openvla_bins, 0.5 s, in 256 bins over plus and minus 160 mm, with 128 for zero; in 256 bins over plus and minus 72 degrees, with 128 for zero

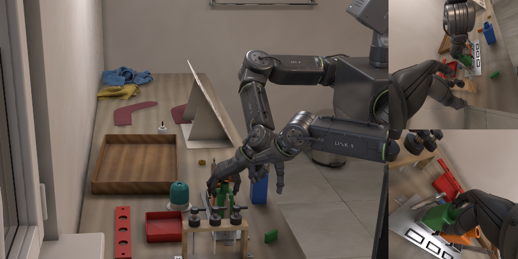R 87 182 1584, -4 83 56, -99 1 -10, 43, tips 12 11 104, 19 67 105, 5 67 105, -8 36 47, -18 35 43. L 182 136 1369, -2 94 35, 66 27 -70, 64, tips 13 -1 105, 20 -77 106, 6 -78 106, -8 -33 55, -18 -33 50. Base. Camera 835, 2 -94 -35

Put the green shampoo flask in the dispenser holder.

128 128 128 128 128 128 171 127 115 129 128 138 128 128 137 129 128 128 128 128 128 128 128 128 128 128 128 128 207 128 128 128 128 128 128 128 128 128 128 128 128 128 128 128 128 128 128
